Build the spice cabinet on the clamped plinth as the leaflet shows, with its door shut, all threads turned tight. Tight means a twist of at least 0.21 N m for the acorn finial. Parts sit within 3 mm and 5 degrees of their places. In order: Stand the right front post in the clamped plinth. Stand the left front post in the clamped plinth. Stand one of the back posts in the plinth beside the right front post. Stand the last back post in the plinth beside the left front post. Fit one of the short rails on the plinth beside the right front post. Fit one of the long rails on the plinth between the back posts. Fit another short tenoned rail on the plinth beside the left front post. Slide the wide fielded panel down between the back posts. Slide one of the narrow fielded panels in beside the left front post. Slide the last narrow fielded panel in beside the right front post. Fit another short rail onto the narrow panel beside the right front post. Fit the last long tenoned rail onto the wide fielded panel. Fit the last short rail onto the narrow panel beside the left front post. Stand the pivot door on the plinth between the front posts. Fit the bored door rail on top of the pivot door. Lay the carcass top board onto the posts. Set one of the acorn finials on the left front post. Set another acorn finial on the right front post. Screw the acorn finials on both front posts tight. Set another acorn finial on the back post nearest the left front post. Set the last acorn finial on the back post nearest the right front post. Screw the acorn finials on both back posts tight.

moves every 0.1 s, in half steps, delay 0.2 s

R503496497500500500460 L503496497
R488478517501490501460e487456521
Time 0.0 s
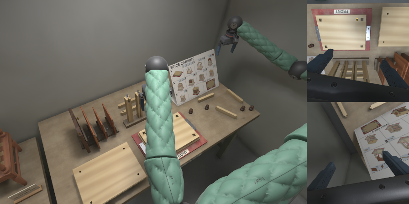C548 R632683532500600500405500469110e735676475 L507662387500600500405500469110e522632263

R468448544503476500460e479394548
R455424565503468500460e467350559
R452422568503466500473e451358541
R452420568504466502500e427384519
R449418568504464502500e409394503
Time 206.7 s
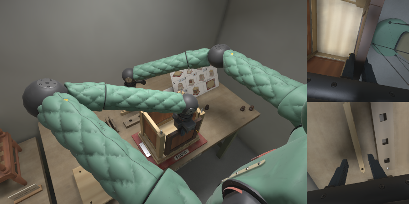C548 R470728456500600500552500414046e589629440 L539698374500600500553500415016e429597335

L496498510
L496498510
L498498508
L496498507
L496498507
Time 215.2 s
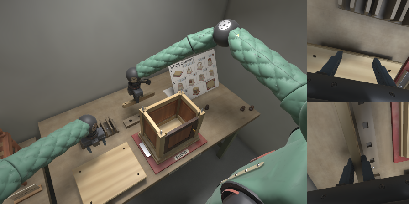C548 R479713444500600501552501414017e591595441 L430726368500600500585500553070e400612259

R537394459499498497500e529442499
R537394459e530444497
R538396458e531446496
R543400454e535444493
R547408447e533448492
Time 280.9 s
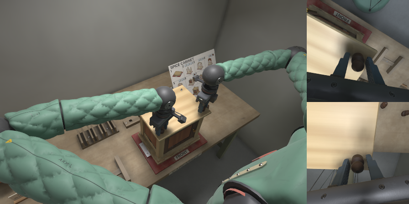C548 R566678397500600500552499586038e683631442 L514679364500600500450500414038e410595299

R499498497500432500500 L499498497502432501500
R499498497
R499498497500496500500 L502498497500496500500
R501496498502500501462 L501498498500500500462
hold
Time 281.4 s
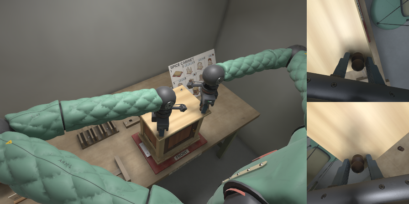C548 R566678397500600500503500600038e683631442 L514679364500600500499500400038e409595299

hold
hold
R499498497500506500500 L500498496501506498500
R499498497500542500500 L500498496500542500500
R500498496500584500500e494506501 L499498497500582500500e501498503
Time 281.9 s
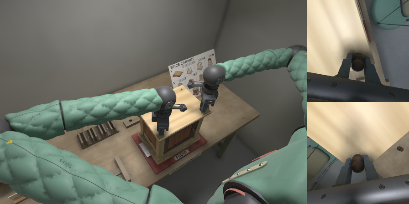C548 R567678397500600500504500600027e683631442 L514679364500600500497500400027e409596299

R499498497500606500500 L501498498500606500500
R499498497500610500500 L499498497500610500500
R499498497500610500500 L499498497500610500500e502498504
R499498497500608500500 L501498498500610500500
R499498497500610500500 L501498498500612500500
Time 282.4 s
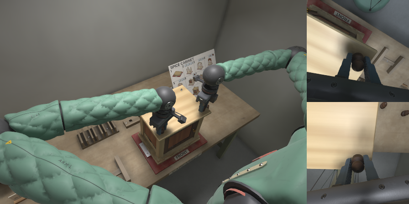C548 R567678397500600501575499566027e683632442 L514679363500600500426500433027e409595299

R500498496500610500500e496512500 L499498497500608500500e503498502
R499498497499612502500 L499498497500610500500
R499498497499612502500 L501498498500612500500e501498503
R499498497500612500500 L501498498500612500500
R499498497500608500500 L501498498500610500500e501498503
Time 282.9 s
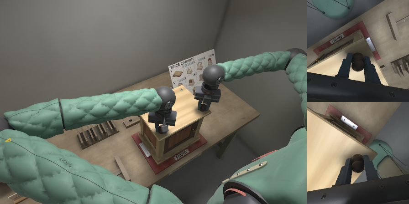C548 R567678397500600500592500460027e683636441 L514679364500600500408500539027e410593300

R499498497500610500500e498510499 L499498497500610500500
R499498497500612500500 L502498497500610500500
R499498497500612500500 L502498497500612500500e501500506
R499498497500608500500 L501498498500610500500
R499498497500612500500 L501498498500612500500e501500503
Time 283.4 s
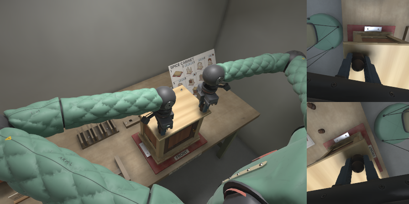C548 R567678397500600500524500403027e683638441 L514679364500600500474500597027e410592300

R499498497500610500500 L501498498500610500500
R499498497500612500500 L501498498500612500500e502500504
R499498497500610500500 L499498497500610500500
R500498496500612500500e497512498 L500498496500612500500e500498500
R500498496500610500500 L500498496500610500500
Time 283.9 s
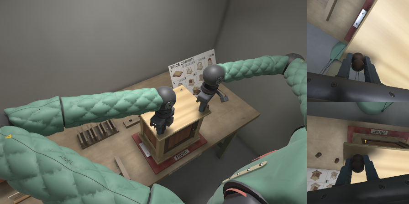C548 R566678397500600500429500429027e683641440 L513679364499600500570501572027e410591300

R499498497500612500500 L501498498500612500500e501498503
R499498497500610500500 L499498497500610500500
R499498497500610500500 L499498497500610500500e498500499
R499498497500604500500 L500498496500604500500
R499498497500570500500 L500498496500570500500
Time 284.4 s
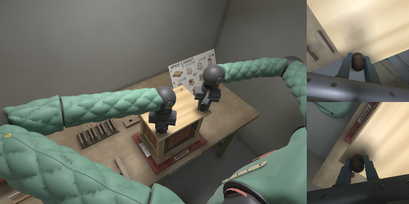C548 R567679397500600500403500524027e682645439 L514679364500600500597500477027e411590300

R499498497500528500500
L499498497
hold
R499498497500500500500
L499498497500502500500
R499498497500500500511 L499498497500502500511
L500498496500500500500
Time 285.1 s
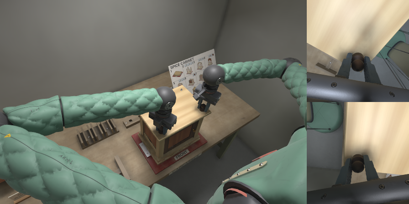C548 R566679397500600500421500561027e682647439 L514679364500600500580500440027e411590300

hold
L501498498
hold
hold
hold
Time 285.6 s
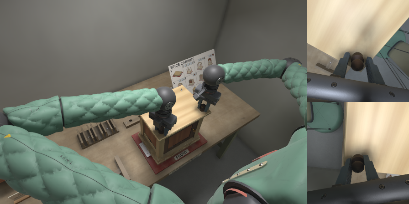C548 R566679397500600500421500561027e682647439 L514679364500600500580500440038e411590300

hold
R500498496500480500500e499492502 L499498497500480500500e502500501
R500498496500436500500 L499498497500436500500
R499496497500404500500 L499496497500404500500e501506503
R499496497500392500500 L500498496500390500500
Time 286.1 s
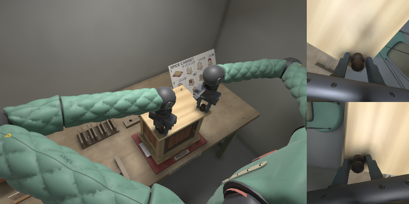C548 R566679397500600500417500556038e682646439 L514679364500600500583500445038e411589300

R501498498500388500500 L499498497500388500500e501508503
R501498498500388500500 L499498497500390500500
R499496497500390500500 L501496498500390500500e501508503
R499498497500392500500 L502498497500392500500
R499498497500392500500 L499498497500392500500e500508500
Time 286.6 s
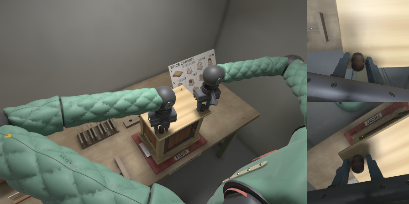C548 R567679397500600499407500463038e683643440 L513679364500600500593500538038e410590300

R499496497502390501500e497484505 L499498497500390500500
R499496497502390501500 L501498498502390501500
R501496498500388500500 L501498498502388501500e497510501
R502498497500388500500 L499498497500388500500
R499498497500390500500 L499496497500390500500e497508498
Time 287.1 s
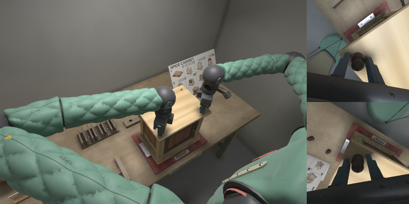C548 R566679397500600500493500400038e683638441 L514679364500600500506500600038e410592300

R499498497500390500500 L500498496500390500500
R499498497500390500500 L500498496500392500500e501508503
R499496497500390500500 L499498497500390500500
R499496497502390501500 L501498498500390500500e499508502
R499498497502388501500 L501500498500388500500
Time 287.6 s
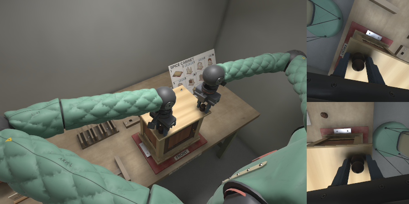C548 R567679397500600499581500442038e683636441 L514679364500600500419500558038e410593300

R499498497500388500500e498488503 L499498497500390500500e500508500
R499496497500390500500 L499498497500390500500
R499496497500390500500 L499496497500388500500e498508499
R500498496500390500500 L502498497502390501500
R499498497500390500500 L501496498502392501500e501508503
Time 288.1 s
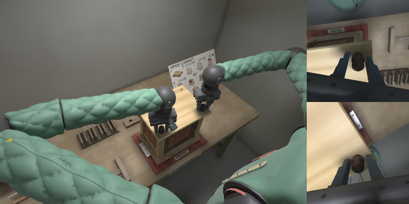C548 R566679397500600500595500530038e683633442 L513679364500600499405500470038e410594300

R501498498502390501500 L501498498501390498500
R499496497502390501500 L499498497501390498500e498508496
R499496497500410500500 L500498496500410500500
R499496497500452500500 L500498496500452500500
hold
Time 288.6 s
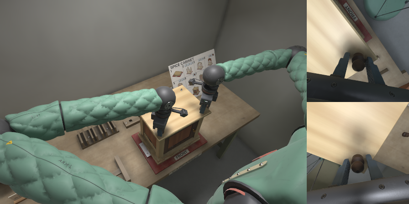C548 R567679397500600500524500597038e683631442 L514679364500600500476500403038e409596299

hold
R499498497500502500462 L501496498500502500462
hold
hold
hold
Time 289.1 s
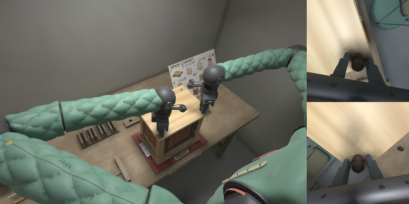C548 R566679397500600500503500600030e683631442 L514679363500600500497500400038e409596299

hold
hold
R500498496500520500500 L499498497500520500500
R500498496500562500500e499502502 L499500497500562500500
R499498497500596500500 L499500497500596500500e502498504
R499498497498610499500 L499500497500610500500
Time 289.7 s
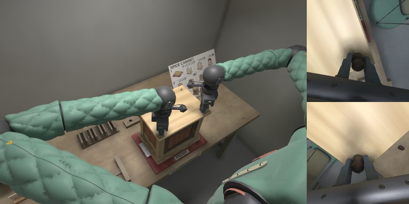C548 R566679397500600500509500600027e683631442 L514679364500600500491500400027e409596299

R499498497500610500500 L499500497500610500500e501498503
R499498497500610500500 L499500497500612500500
R499498497500610500500 L501500498500610500500e503498507
R499498497500612500500 L501500498500610500500
R499498497500612500500 L501500498500612500500e499498502
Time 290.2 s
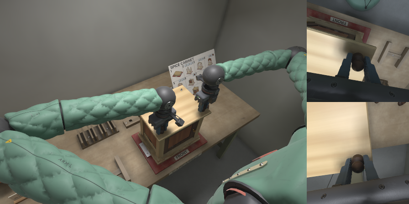C548 R566679397500600500591500541027e683634442 L514679363500600500409500459027e410594300

R499498497500610500500 L501500498501612498500
R499498497500610500500e497510501 L501500498501612498500e501500503
R499498497500610500500 L501500498500612500500
R499498497500612500500 L501500498500612500500e499498502
R499498497500614500500 L501500498501612498500
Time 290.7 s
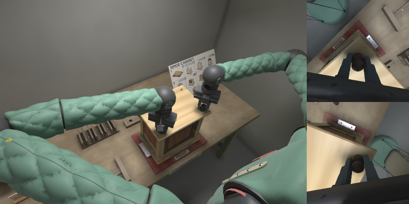C548 R567679397500600500582500443027e683636441 L513679364500600500418500557027e410593300

R499498497500610500500 L501500498501610498500e500500500
R499498497500610500500 L502500497500612500500
R499498497500612500500e498510499 L502500497500612500500
R499498497500612500500 L501500498500612500500
R499498497500610500500 L501500498501612498500e500498500
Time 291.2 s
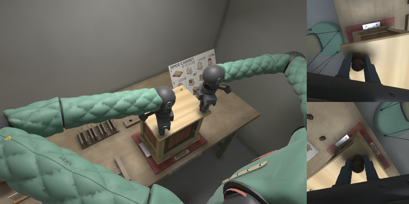C548 R567679397500600500504500400027e683639441 L513679364500600500496500600027e410592300

R499498497500610500500 L499500497501610498500
R499498497500612500500 L500500496500610500500
R499498497500610500500 L500500496500610500500e501500503
R499498497500610500500 L502500497500612500500
R499498497500612500500e497512498 L499500497500610500500
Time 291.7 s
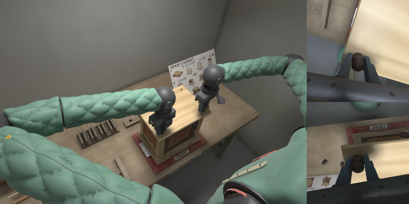C548 R567679397500600500416500445027e683643440 L514679364500600500584500555027e410591300

R499498497500610500500 L499500497500608500500e501502503
R499498497500612500500 L499500497501612498500
R500498496500588500500 L500500496500590500500e501502503
R500498496500548500500 L500500496500548500500
hold
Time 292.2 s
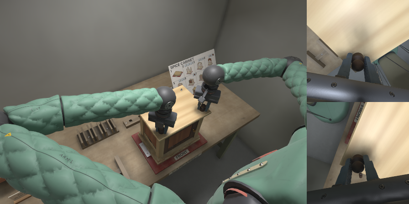C548 R566679397500600500414500551027e682646439 L514679364500600500586500449027e411589300

R499498497
hold
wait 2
R500500496
hold
hold
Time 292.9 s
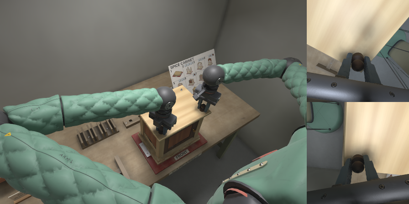C548 R567679397500600500421500561027e682647439 L514679364500600500579500439027e411589301

R499500497
hold
R499498497500500500500 L499498497500500500500
hold
hold
hold
R499498497500500500511 L499498497500500500511
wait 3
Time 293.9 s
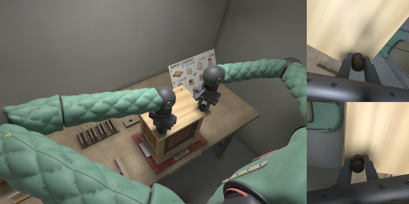C548 R566679397500600500421500561036e682647439 L513679364500600500579500438028e411589300

R500496496500498500500 L502498497500498500500
R500498496500468500500 L502498497500468500500
R501500498500426500500 L501498498500426500500
R501498498500402500500 L499498497500400500500e497508498
R499498497500394500500 L499500497500392500500
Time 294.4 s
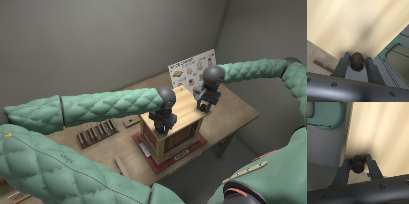C548 R567679396500600500412500548038e682646439 L514679363500600500588500452038e411589301

R499498497502394501500 L499498497500394500500e498506499
R499498497502394501500e498484503 L499498497500396500500
R499496497500392500500 L499498497502392501500
R499496497500396500500 L501498498502394501500
R499498497500392500500 L501498498500392500500e499510502
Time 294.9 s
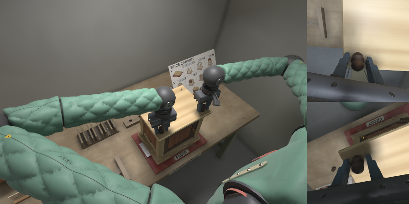C548 R566679397500600500411500454038e683643440 L514679364500600500589500546038e410590300

R499498497500392500500 L499498497500392500500
R501498498500394500500 L499498497500392500500e501506503
R501498498500394500500 L500498496500392500500
R499496497500392500500 L502496497500394500500
R500498496502392501500e495490504 L501498498500394500500e497510501
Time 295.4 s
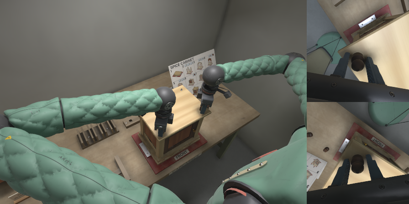C548 R567679397500600499500499400038e683639440 L513679364500600500499500600038e410592300

R499496497502392501500 L499498497500392500500
R499496497500396500500 L499498497500394500500e497508498
R499496497500394500500 L499498497500392500500
R499498497500394500500 L499498497500394500500e501508503
R499498497500394500500 L500498496500394500500
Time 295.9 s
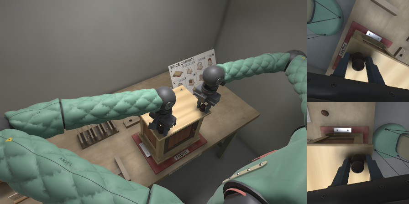C548 R566679397500600500584500445038e683636441 L513679364500600500416500554038e410594300

R499498497502394501500 L501498498500396500500e501508503
R500498496502396501500e500488504 L501498498500396500500
R499496497500394500500 L501496498500394500500
R499496497500394500500 L499498497502394501500
R499498497500392500500 L499500497502392501500e497510498
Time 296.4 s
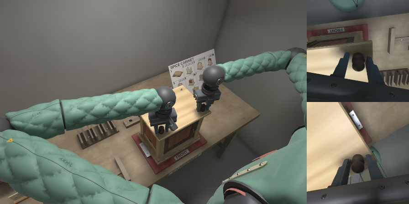C548 R566679397500600500595500530038e683634442 L514679364500600499405500469038e410595300

R501496498500394500500 L500498496501394498500
R501496498500394500500e498488503 L502496497501394498500e498508499
R499498497502426501500 L501498498500426500500
R499498497502466501500 L499498497500466500500
hold
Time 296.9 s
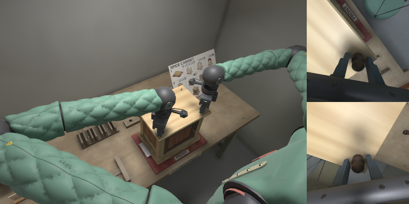C548 R567679397500600500526500597038e683630442 L514679364500600500475500403038e409596299

R499496497500500500462 L499498497500500500462
hold
hold
hold
R499498497500502500500 L502498497500502500500
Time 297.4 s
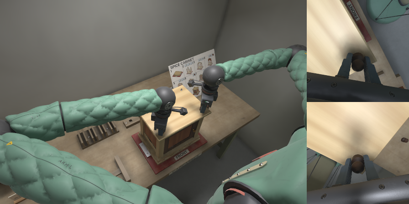C548 R567679397500600500523500597027e683630442 L513679364500600500478500402027e409597299

R499498497500534500500 L502498497500534500500
R500498496500578500500 L499498497500578500500e502498504
R500498496500604500500 L499498497500604500500
R499498497500612500500 L499498497500612500500e502496504
R499498497500612500500 L501498498500612500500
R499498497500610500500 L501498498500610500500e501498503
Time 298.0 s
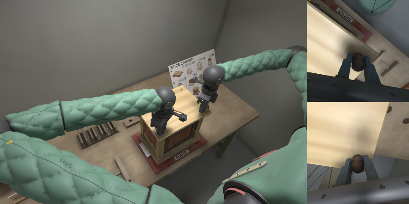C548 R567679397500600500572500569027e683632442 L514679364500600500428500431027e409595300

R500498496500610500500 L499498497500610500500
R500498496500610500500e496510500 L499498497500610500500e502498504
R499498497500610500500 L501498498500610500500
R499498497498612499500 L501498498500612500500e499496502
R499498497500610500500 L500498496501610498500
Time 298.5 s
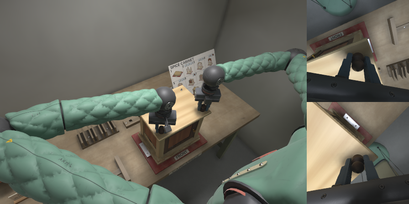C548 R567679397500600500596500473027e683635441 L513679364500600500404500526027e410594300

R500498496500610500500 L500498496500610500500e498498499
R499498497500612500500 L501498498500612500500
R499498497500612500500e497510498 L501498498500612500500e503496502
R499498497500612500500 L501498498500612500500
R500498496500610500500 L502498497500610500500
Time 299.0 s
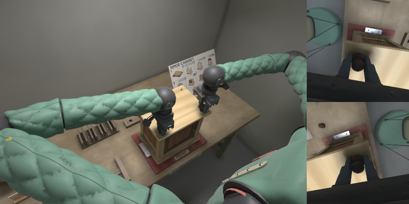C548 R567679397500600500537500407027e683639441 L514679364500600500463500593027e410593300

R499498497500610500500 L501498498500610500500e501498503
R499498497500610500500 L499498497500610500500
R499498497500584500500 L499498497500584500500
R499498497500544500500 L500498496500542500500
R499498497500518500500 L502498497500518500500
